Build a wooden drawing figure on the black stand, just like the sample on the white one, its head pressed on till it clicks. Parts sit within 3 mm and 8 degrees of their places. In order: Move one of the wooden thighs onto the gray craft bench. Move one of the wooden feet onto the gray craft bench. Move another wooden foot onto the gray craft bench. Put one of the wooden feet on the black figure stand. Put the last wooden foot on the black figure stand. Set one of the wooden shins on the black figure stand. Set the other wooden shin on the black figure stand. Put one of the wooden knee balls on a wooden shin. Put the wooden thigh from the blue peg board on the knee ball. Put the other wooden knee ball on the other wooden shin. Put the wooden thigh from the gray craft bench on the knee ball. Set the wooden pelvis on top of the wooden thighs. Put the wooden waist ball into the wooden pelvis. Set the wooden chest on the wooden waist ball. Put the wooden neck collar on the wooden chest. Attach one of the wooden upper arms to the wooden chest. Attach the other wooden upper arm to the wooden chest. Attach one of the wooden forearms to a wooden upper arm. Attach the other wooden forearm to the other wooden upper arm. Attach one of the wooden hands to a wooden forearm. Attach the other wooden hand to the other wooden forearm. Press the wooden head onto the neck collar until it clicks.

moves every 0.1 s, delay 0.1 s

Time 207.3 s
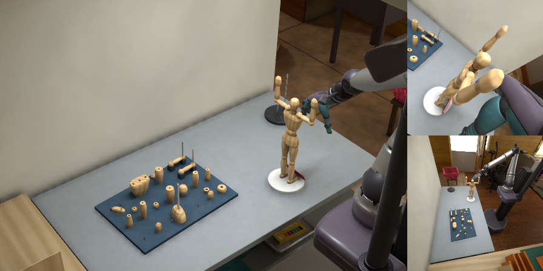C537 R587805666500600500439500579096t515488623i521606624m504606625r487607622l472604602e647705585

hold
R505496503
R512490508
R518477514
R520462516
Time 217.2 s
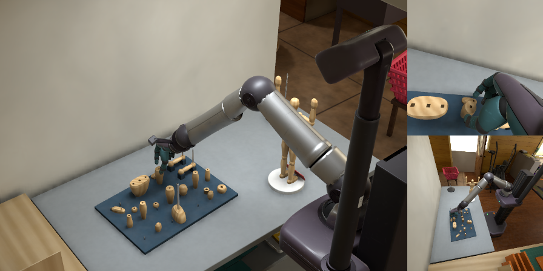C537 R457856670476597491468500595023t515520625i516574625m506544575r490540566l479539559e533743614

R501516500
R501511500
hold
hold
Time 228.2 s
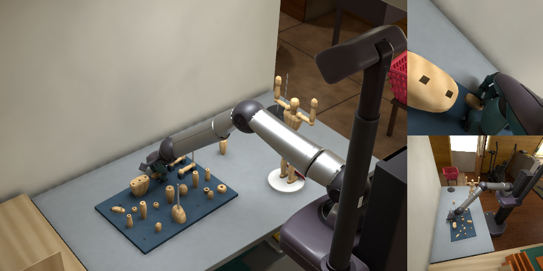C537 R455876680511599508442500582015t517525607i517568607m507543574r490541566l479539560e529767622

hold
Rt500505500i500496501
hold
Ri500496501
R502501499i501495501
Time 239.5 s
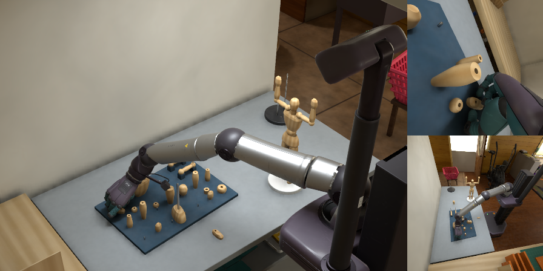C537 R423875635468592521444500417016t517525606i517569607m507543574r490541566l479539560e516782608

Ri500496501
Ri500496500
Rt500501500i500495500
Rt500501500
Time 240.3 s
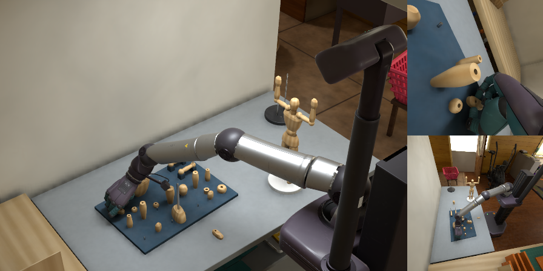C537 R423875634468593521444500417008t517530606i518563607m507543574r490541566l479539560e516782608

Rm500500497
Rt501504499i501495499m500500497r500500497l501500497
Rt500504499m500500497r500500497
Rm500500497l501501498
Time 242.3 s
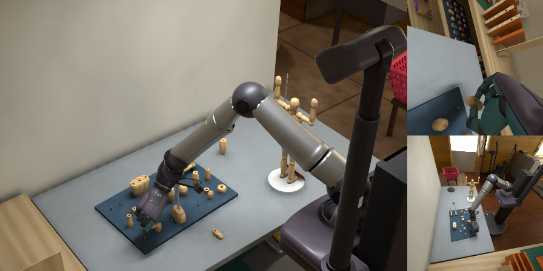C537 R452859599463592511472500404007t517532606i518562608m507545563r490543557l478542551e527740604

R536542459499490500500m500499503r500499502
R527540470500492500500t500501500r500499502l500499502
R517534481m500500502r500500502e494525511
R509521491
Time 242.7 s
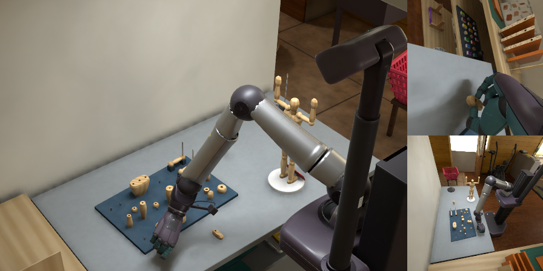C537 R464873584462592506484500401007t518532606i518562608m507544566r490542559l478541553e525746607

hold
R502502499
Rt500502499l501500501
Rt501503499i501496499r500500499l501500500
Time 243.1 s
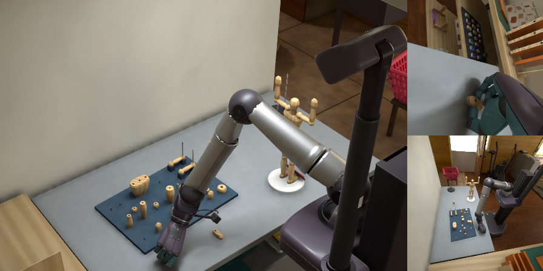C537 R465878582462592506485500401007t517531606i518562607m507544567r490542560l478541554e525750609

Rt501504499m500500499l500500499
R501499500i501495498m500500498r500500498l500501498
Rm500500497r500501498
hold
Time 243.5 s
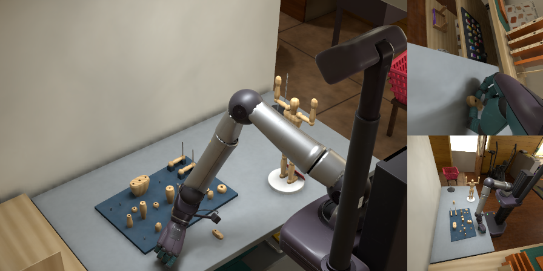C537 R465878582462592506485500401007t518531606i518562607m507544566r490542559l478541553e525750609

hold
hold
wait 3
Rt500503499i500497499r500500499l500500499
R501500500t500501500i500499500l500500499
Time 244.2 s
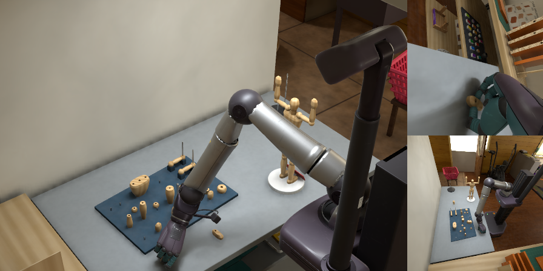C537 R465878582462592506485500401007t518531606i518562607m507544564r490543557l478542552e525750609

Rt500499500i500501500r500500501l500500501
Rt500496500i500504500r500500501l500500501
Rt500494500i500506500m500500501
Rt499493501i499507500m500499505r500500502l501498503
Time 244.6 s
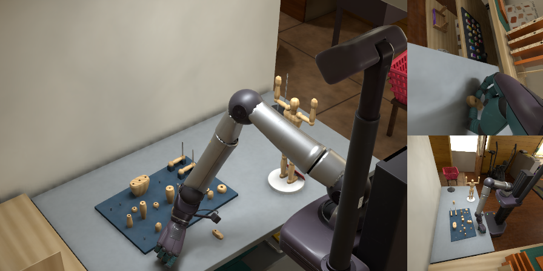C537 R465878582462592506485500401011t518529606i518564607m507544564r490543558l478542552e525750609

Rt499494501i499506501m500500506r500498506l500499503
Rt499496500i499505501m500500506l501498505
Rm500500505r499500503
R501499500t500500499i500501500m500500504r500499503l500499504
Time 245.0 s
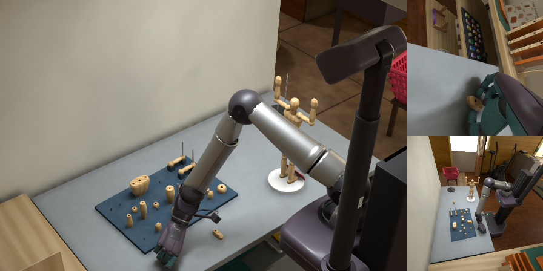C537 R465878582462592506485500401020t517522607i517570607m507544571r490541563l479539557e525750609

R501498499t500504499i500497499m500500501r500499501l500500501
Rt501507499i501494499m500500497r500500498l500501498
Rr500500497l501501497
Rt500504499m500500497r500500497
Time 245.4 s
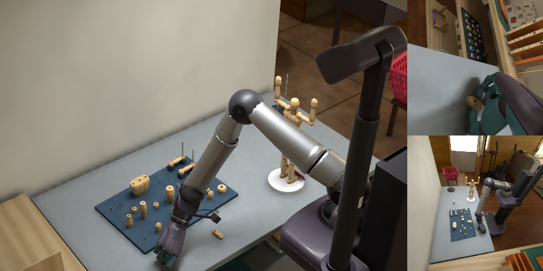C537 R466878582462592506485500401014t517527606i518567606m507544571r490541563l479539557e525750609

Rt499497501i499504501m500500504r500500502l500499502
Rt500496501
Ri499503501r500500502l500500502
R501495500500500499500r500500502l500500502
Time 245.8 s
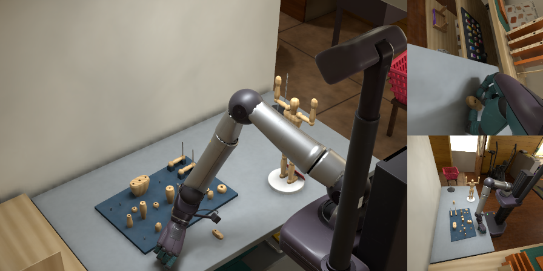C537 R465878582462592506485500401016t517525606i517569607m507544574r490540564l479539558e525750609

R501489500499500498500
R500485500499499494500
R499486501498497489500
R498488501498496484500
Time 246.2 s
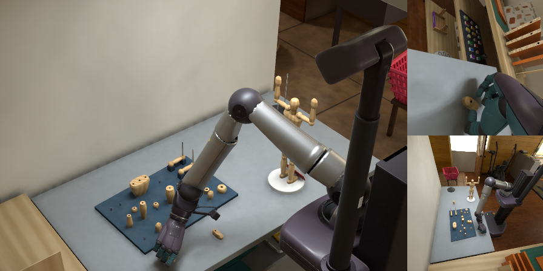C537 R466875582466594505486500401017t517525606i517569607m507544575r490540566l478539560e525747606

R498491500498496480500
R498491500498496479500
R499491500499495479500
R499491500499495479500
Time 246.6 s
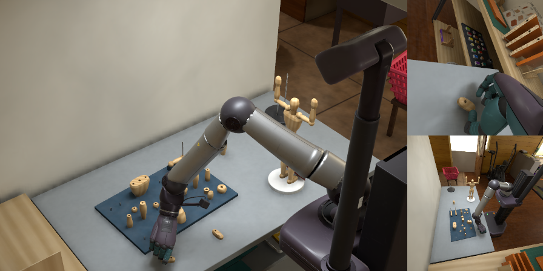C537 R465872582486599501490499400017t517525606i517569607m507544575r490540566l478539560e519747595

R500491500499495478500
R500494500500496479500
R500499500500496479500
R500505499500496483500
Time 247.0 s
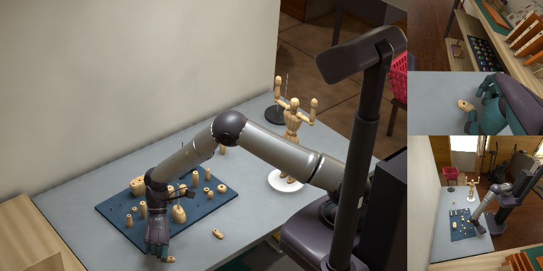C537 R466869582511599499496500400017t517525606i517569607m507544575r490540566l478539560e513753588

R500510499500497488500
R501510499
R501506500
R501502500
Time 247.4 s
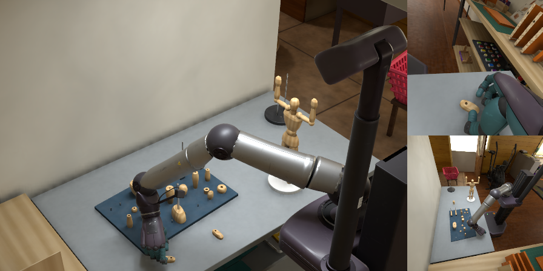C537 R466872582524597500499500400017t517525606i517569607m507544575r490540566l478539560e510762586

R501500500500500500500
hold
hold
R501505500t500501500i500499500
R501511500t500503499i501497499m500500498r500500499l501500498
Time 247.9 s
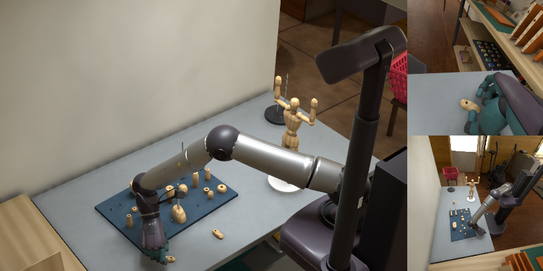C537 R466873582524597500499500400017t517525606i517569607m507544575r490540566l478539560e509763585

R501516500t500501500i500499500m499500500r500499500l501500500
R501516500r500500501
R501512500m500500501r500500501
hold
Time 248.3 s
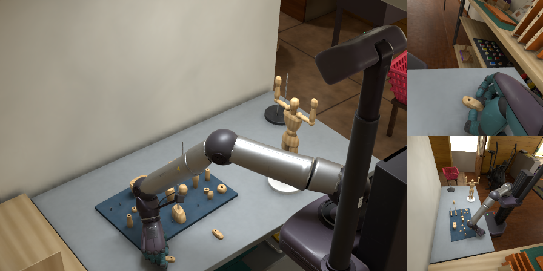C537 R466878582525597500499500400015t517526606i517568607m506544574r490540566l479539560e509767586

hold
hold
Rt500504500i501495500
hold
Ri500495500
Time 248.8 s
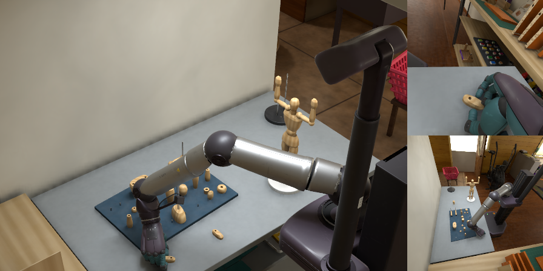C537 R466879582524597500499500400012t518528606i518565608m506544574r490540566l479539560e508768586

Rt500503500i500495500
hold
Rt500499500i500499500
Rt500500499i500498499m500500499r500500499l500500499
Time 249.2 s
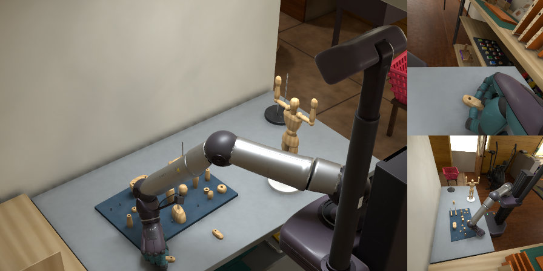C537 R466879582524597500499500400007t518530606i518561608m506544574r490540566l479539560e508768586

Rt500503499i501496498m500500497r500500497l500500497
Rt500504499
Rt500505499i501495498m500500497r500500497l501500497
Ri501494498m500500497r500500497l501501497
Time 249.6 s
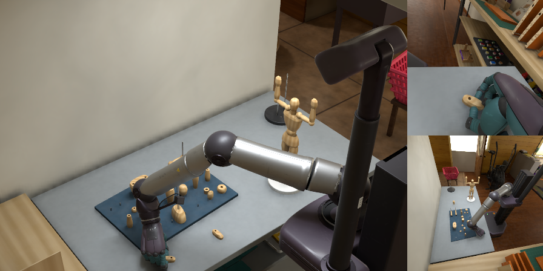C537 R466879582524597500499500400006t518531606i518561607m506544572r490540564l479539557e508768586

Rm500500497r500500497
R501498500m500500497r500500497l500500498
R501489500t500504498m500500497r500500497l500500498e502493503
R501476500
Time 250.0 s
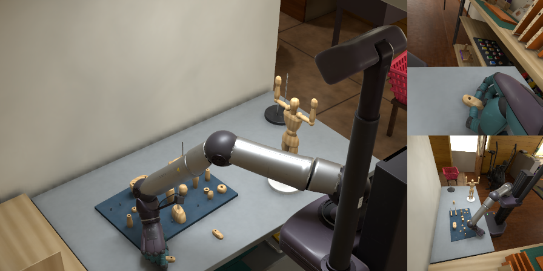C537 R466879582524597500499500400006t518532606i518561608m506544568r490540560l479539554e508768586

R501457500t500502499i500495498m500500497r500501498l500501498
R501442500t500500499i500497498m500501498l500501499
R501432500m500501500r499502500l500501500
R501428499m500500502r499501501l500500502e516453495
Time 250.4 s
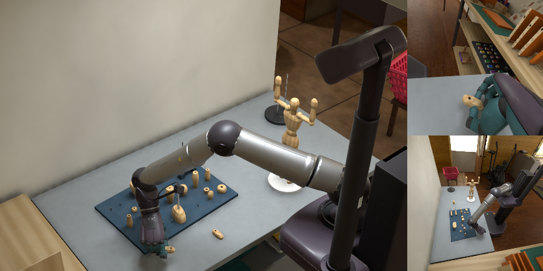C537 R466865582524597500499500400007t518531606i518561608m507544565r491541558l479540552e510759585

R501427499t500502500i501496499
R501427500t500502499l500500501
R502428500t500503499i501495498m500500499l500500499
R502431500t500504498m500500498r500501498l500501498
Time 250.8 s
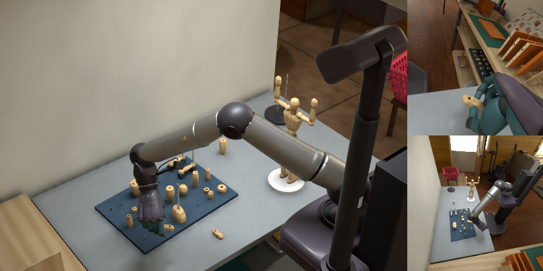C537 R466841582524597500499500400006t518531606i518561608m506544567r490542559l478541554e516743583

R502442500i501494497m500500497
R502456500m500501498r500501498
R501474500l500500499
R501487500m500501499
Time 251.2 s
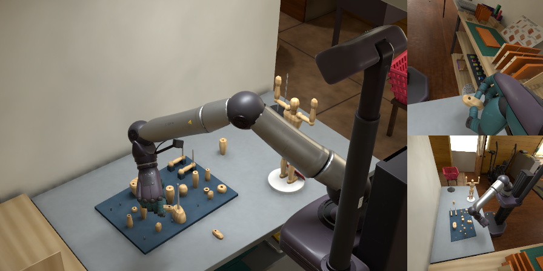C537 R466822582524597500499500400006t518532606i518561608m507545564r490543557l478541552e522733581

Rt500501499i500496498
Ri500497498m500499502r500500501l501500501
Rm500499503r500499502l501499502
Rm500499503r500499503l501499503
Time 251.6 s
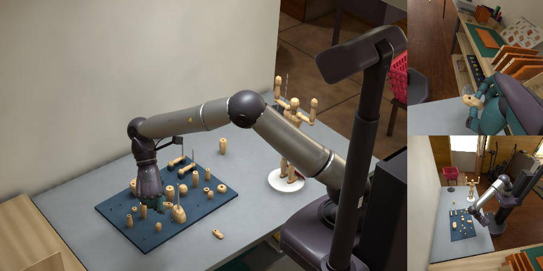C537 R466821582524597500499500400006t518532606i518561608m506545564r490543557l478541552e523732580

Rm500500502 B500497500
B501488500
B501475500
B502461500
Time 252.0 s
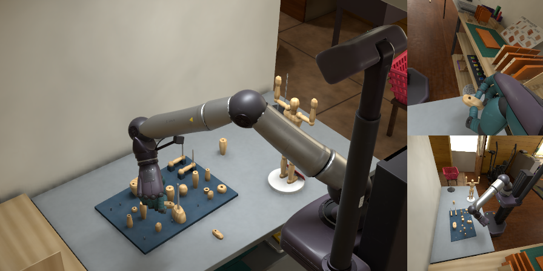C537 R467821584525597500499500400006t518532606i518561608m506544567r490542560l479540554e524732582

B502449500
B503441499
B503437499
B503435500
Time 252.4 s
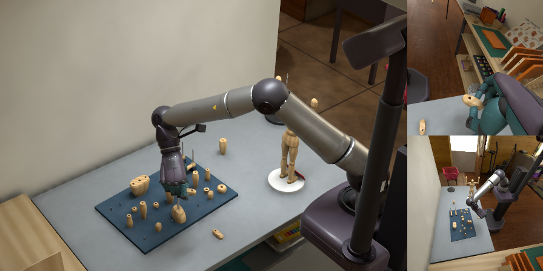C537 R485821598524597500499500400006t518532606i518561608m506544567r490542560l479540554e539732594

B503436500
B502441500
R501499499 B502449499
B502458500
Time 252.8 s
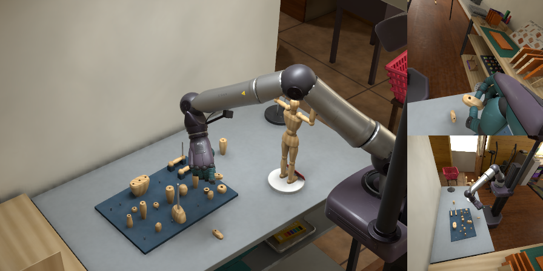C537 R505821615524597500499500400006t518532606i518561608m506544567r490542560l479540554e559732611

B502470500
B501484500
hold
hold
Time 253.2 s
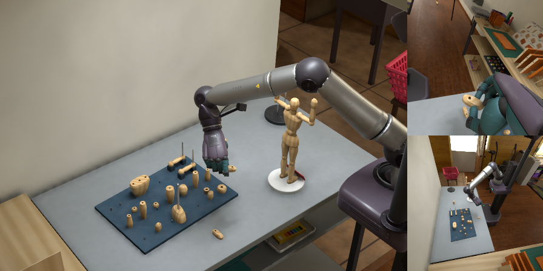C537 R513821622524597499499500400006t518532606i518561608m506544567r490542560l479540554e569732620

hold
hold
hold
hold
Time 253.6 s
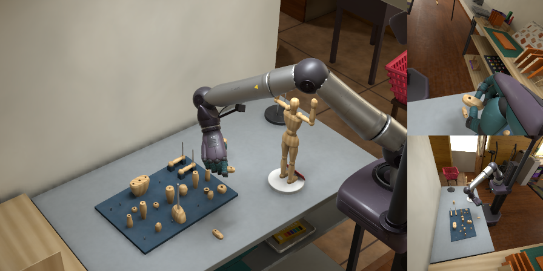C537 R512821622524597500499500400006t518532606i518561608m506544567r490542560l479540554e569732620

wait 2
R501501500
R502507500e499509500
R502516500e499518500
R502526500e499526500
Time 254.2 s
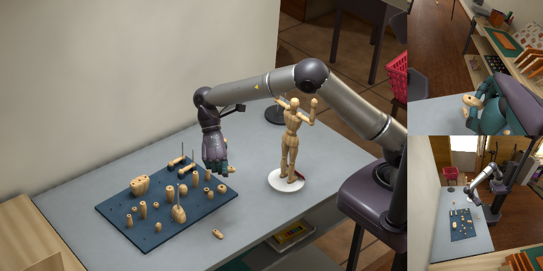C537 R512821622524597500499500400006t518532606i518561608m506544567r490542560l479540554e569732620

R501530500e498530500
R501531500e498530501
R501528500e499529500
R501527500e499528500
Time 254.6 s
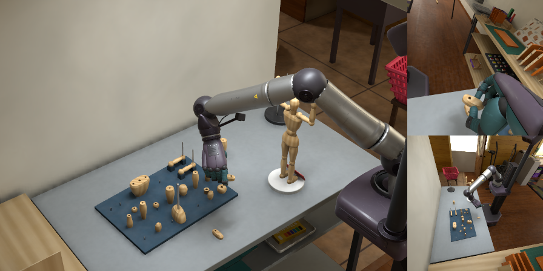C537 R512831622524597500499500400006t518532606i518561608m506544567r490542560l479540554e569741620

R502523500e500526500
R501516499e501522500
hold
hold
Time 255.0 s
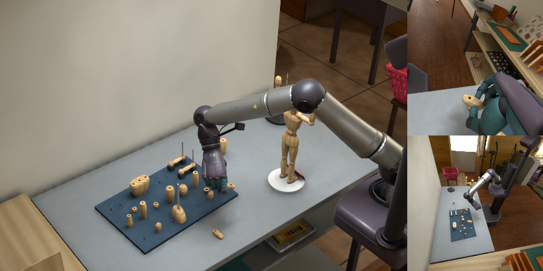C537 R513839622524597500499500400006t518532606i518561608m506544567r490542560l479540554e569749620

hold
hold
hold
R500493507502503501500
R498486516504506502500
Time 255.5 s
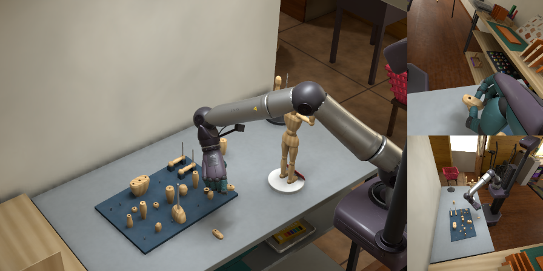C537 R512840622524597500499500400006t518532606i518561608m506544567r490542560l479540554e569751620

R495482530508511503500
R492482542510514504500
R492484551512517504500
R493485556513519505500
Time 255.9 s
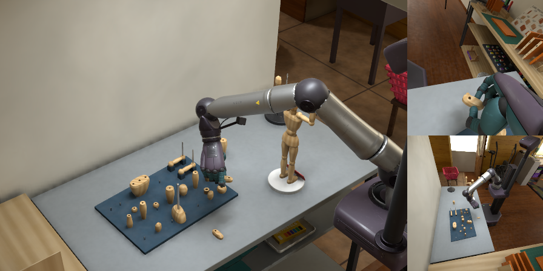C537 R511835630522597504489507401006t518532606i518561608m506544567r490542560l479540554e572748621

R495486558513520506500
R496486558513520506500
R498485559513520506500
R499485559513520506500
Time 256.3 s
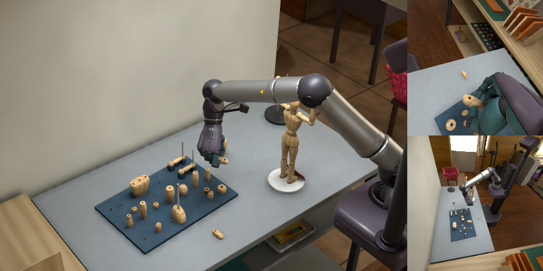C537 R508831649519597514466519408006t518532606i518561608m506544567r490542560l479540554e574746624

R501484560513520506500
R503484560513520507500e509495511
R504482560513520507500
R506481561512520508500i501496498m500500501
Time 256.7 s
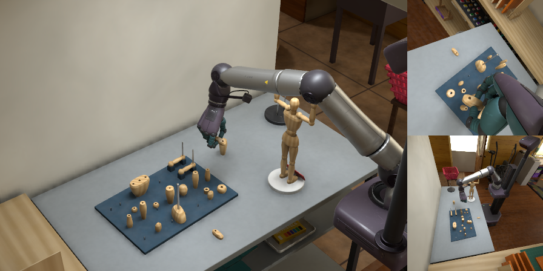C537 R508826669517596524445529422006t518532606i518561608m506544567r490542560l479540554e577745626

R507480561512520508500i501496499
R509479561512520508500
R511478560512520509500
R513477560512520509500i500495498m500500499
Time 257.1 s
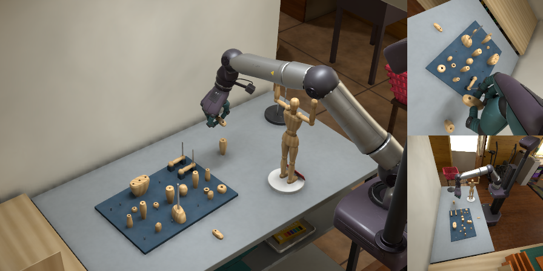C537 R510819690515593533426533441006t518532606i518561608m506544568r490542560l479540554e579743630

R514476559511520510500i500496498
R516475560511519510500t499500500
R517473559511519511500
R519472558512519511500e510496511
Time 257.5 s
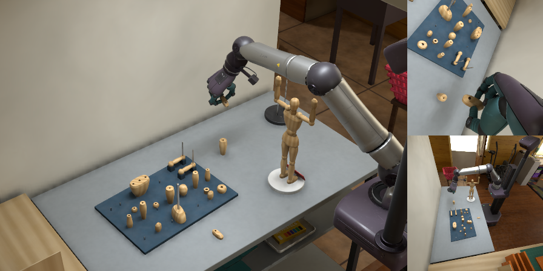C537 R514812710514590541412531464006t518531606i518561608m506544567r490542560l479540554e582742633

R520470557512519512500t500501499m500500501
R521469555512518512500t500502499
R522469554511518513500i501496498m500500499r500500499l500500499
R523468553511517513500t500503498i501495497
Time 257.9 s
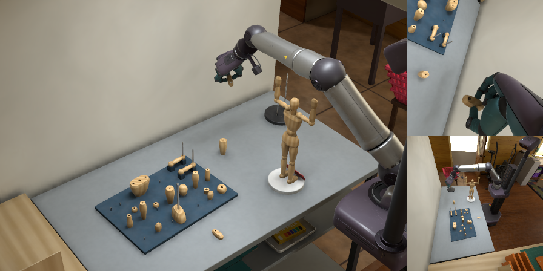C537 R520802730513586550403522488007t517531606i518561608m506544567r490542560l479540554e585741636

R524467552511517514500i501494497m500500497r500501498l500501498
R525466551512517514500t500504498r500501498
R526465548512516515500m500501498r500501498l500501498
R526464546512516515500m500501498r500501498
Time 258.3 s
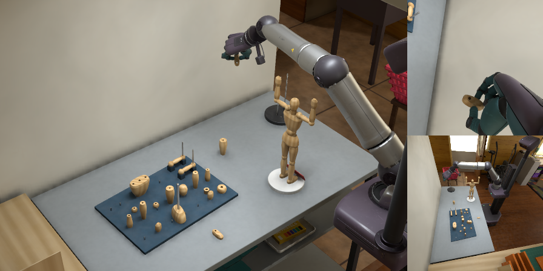C537 R527792748511581558401507510006t518532606i518561608m507544565r490542558l478541552e588741639

R527463544512515516500e512497511
R527463543511515516500t500503498e512498512
R527463540511514517500
R527463538511513517500
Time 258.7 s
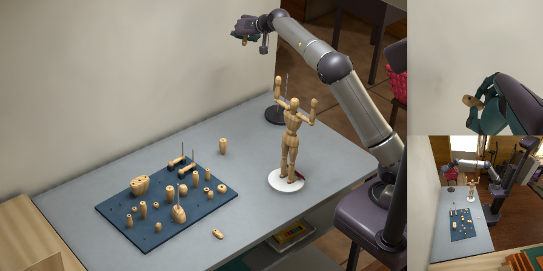C537 R535780763508575566405487527007t518532606i518561608m507545563r490543556l478542551e591740642

R527464535511513518500
R527465533511513518500
R527466531511513518500
R528466529511512518500
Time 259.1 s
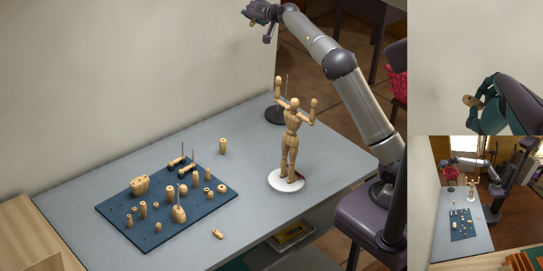C537 R544767776505567574414465538007t518532606i518561608m507545563r490543556l478542551e595739645

R527467527511512519500t500502499i501495498
R527469524510511520500m500500501
R527472522509512520500t500500499i501497498m500499502r500499502l501500501
R528474520509512520500m500499503l501499502
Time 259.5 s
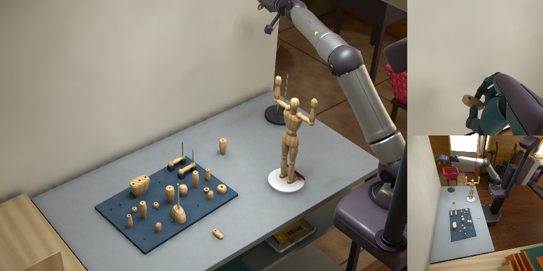C537 R552756786502559581430443543007t518532606i518561608m507545563r490543556l478542551e601738649

R527476518508512520500m500499503r500499503l501499503
R528477517508512520500i500497499
R528478515508512521500
R526484513506511521500e508506510
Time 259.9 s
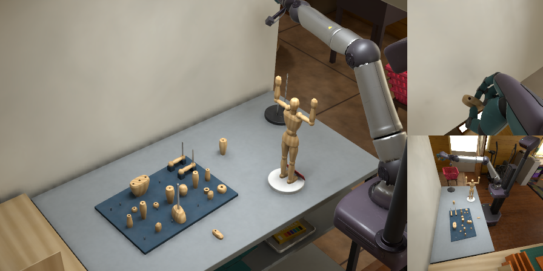C537 R562748792501551586451425545007t518531606i518561607m506544566r490542559l479540554e615737656

R526490511505512521500
R526494510504512521500
R526499508502513521500
R526505507501513521500
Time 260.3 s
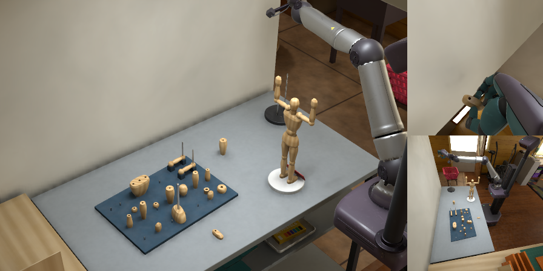C537 R570744797501546589477414545007t518531606i518561608m507544567r490542560l479541554e617739659

R525511505499514520500
R524516504498514520500
R522520502496514519500
R521525501494514519500m500500501
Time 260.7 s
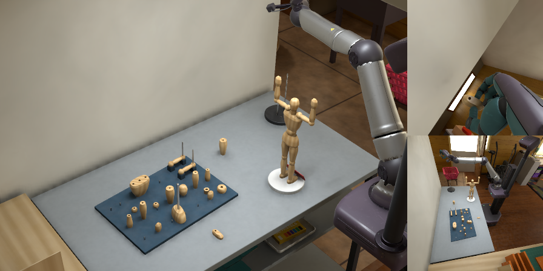C537 R578747799504547588505412547007t518531606i518561608m506544567r490542560l479541554e617741661

R518531498492513519500t500502500
R516535496490513518500t500501500
R512539494489513517500t500502499
R510542492487513517500
